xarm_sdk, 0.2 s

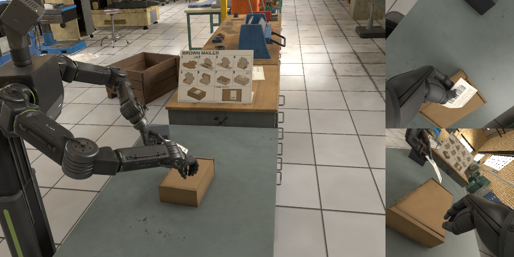R 598 -115 138, 7 16 -98, 41 90 17, 5, tips 13 31 105, 18 48 106, 3 48 105, -10 48 102, -23 50 92. L 508 114 160, 90 -22 -37, 36 -9 93, 0, tips 13 -36 104, 20 -44 105, 6 -42 105, -9 -35 47, -18 -35 43. Base. Camera 648 -1323 900, -1 90 -43, 100 -2 -6
right.set_servo_cartesian([597.8, -114.7, 137.8, 170.1, -0.2, 155.4])
right.set_gripper_position(49)
right.move_thumb(12.6, 30.6, 104.6)
right.move_index(17.6, 47.9, 105.6)
right.move_middle(2.8, 48.0, 105.1)
right.move_ring(-10.3, 48.5, 102.3)
right.move_little(-23.0, 50.0, 91.6)
left.set_servo_cartesian([508.4, 113.7, 159.5, 111.7, -0.4, 76.0])
left.set_gripper_position(0)
left.move_thumb(13.4, -35.8, 103.7)
left.move_index(19.6, -43.8, 104.5)
left.move_middle(5.8, -41.8, 105.0)
left.move_ring(-8.8, -35.3, 46.9)
left.move_little(-18.4, -35.0, 42.6)
base.move(0.0, 0.0, 0.0)

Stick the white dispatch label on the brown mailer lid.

right.set_servo_cartesian([597.7, -114.7, 137.8, 170.0, -0.3, 155.4])
right.set_gripper_position(53)
right.move_thumb(12.7, 31.0, 104.9)
right.move_middle(2.8, 47.8, 105.0)
right.move_little(-23.0, 50.1, 91.6)
left.set_servo_cartesian([539.7, 59.9, 159.6, 112.6, 0.0, 73.5])
left.move_thumb(14.5, -62.9, 88.7)
left.move_index(16.5, -30.0, 97.7)
left.move_middle(3.6, -27.8, 96.5)
left.move_ring(-8.9, -35.5, 46.8)
left.move_little(-18.0, -35.0, 42.5)
base.move(0.1, -0.1, 0.0)
